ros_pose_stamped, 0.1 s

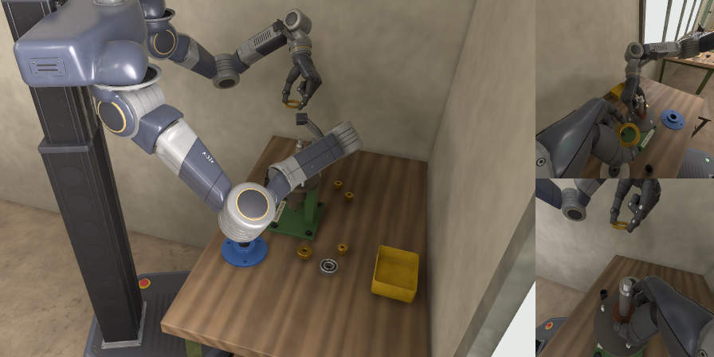R 456 -36 182, -48 20 -85, 39 92 -1, 23, tips 14 22 124, 15 76 125, 6 45 63, -10 42 56, -22 42 51. L 461 107 306, -41 -29 -87, -59 81 1, 28, tips 16 -17 124, 15 -74 125, 6 -45 62, -11 -43 56, -22 -41 51. Base. Camera 248 -970 821, 11 81 -58, 99 -12 2
right_pose: {position: {x: 0.4564, y: -0.0362, z: 0.1818}, orientation: {x: -0.195, y: -0.943, z: -0.049, w: 0.266}}
right_gripper: {position: 0.0229}
right_thumb: {thumb_x: 0.0137, thumb_y: 0.0225, thumb_z: 0.1238}
right_index: {index_x: 0.0146, index_y: 0.0760, index_z: 0.1247}
right_middle: {middle_x: 0.0064, middle_y: 0.0446, middle_z: 0.0630}
right_ring: {ring_x: -0.0099, ring_y: 0.0422, ring_z: 0.0559}
right_little: {little_x: -0.0217, little_y: 0.0417, little_z: 0.0508}
left_pose: {position: {x: 0.4613, y: 0.1067, z: 0.3057}, orientation: {x: 0.301, y: -0.918, z: 0.078, w: 0.247}}
left_gripper: {position: 0.0276}
left_thumb: {thumb_x: 0.0160, thumb_y: -0.0168, thumb_z: 0.1243}
left_index: {index_x: 0.0152, index_y: -0.0739, index_z: 0.1252}
left_middle: {middle_x: 0.0063, middle_y: -0.0449, middle_z: 0.0623}
left_ring: {ring_x: -0.0105, ring_y: -0.0430, ring_z: 0.0557}
left_little: {little_x: -0.0219, little_y: -0.0414, little_z: 0.0511}
base: {forward: 0.0000, left: 0.0000, turn_left: 0.000}

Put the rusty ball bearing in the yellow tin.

right_pose: {position: {x: 0.4581, y: -0.0354, z: 0.1915}, orientation: {x: -0.194, y: -0.946, z: -0.050, w: 0.255}}
right_gripper: {position: 0.0077}
right_thumb: {thumb_x: 0.0203, thumb_y: 0.0691, thumb_z: 0.1018}
right_index: {index_x: 0.0236, index_y: 0.0247, index_z: 0.0999}
right_middle: {middle_x: 0.0065, middle_y: 0.0441, middle_z: 0.0632}
right_ring: {ring_x: -0.0100, ring_y: 0.0424, ring_z: 0.0557}
right_little: {little_x: -0.0214, little_y: 0.0417, little_z: 0.0507}
left_pose: {position: {x: 0.4610, y: 0.1066, z: 0.3059}, orientation: {x: 0.301, y: -0.918, z: 0.078, w: 0.247}}
left_gripper: {position: 0.0124}
left_thumb: {thumb_x: 0.0167, thumb_y: -0.0261, thumb_z: 0.1233}
left_index: {index_x: 0.0160, index_y: -0.0653, index_z: 0.1245}
left_middle: {middle_x: 0.0063, middle_y: -0.0450, middle_z: 0.0622}
left_ring: {ring_x: -0.0108, ring_y: -0.0433, ring_z: 0.0552}
left_little: {little_x: -0.0214, little_y: -0.0413, little_z: 0.0512}
base: {forward: 0.0000, left: 0.0001, turn_left: 0.000}
